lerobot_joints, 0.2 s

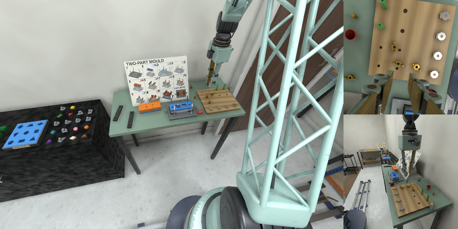R joints 16 35 105 2 41 72, 744 -205 170, 0 2 -100, -100 -1 0, 32. Torso joints 161. Camera 56 195 726, 63 -13 -76, -20 -98 0
{"j1.pos": 16.5, "j2.pos": 34.7, "j3.pos": 105.0, "j4.pos": 1.5, "j5.pos": 40.8, "j6.pos": 72.1, "grip.pos": 18, "t1.pos": 160.7}

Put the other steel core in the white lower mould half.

{"j1.pos": 19.5, "j2.pos": 36.6, "j3.pos": 101.2, "j4.pos": 0.2, "j5.pos": 42.0, "j6.pos": 70.1, "grip.pos": 18, "t1.pos": 160.7}
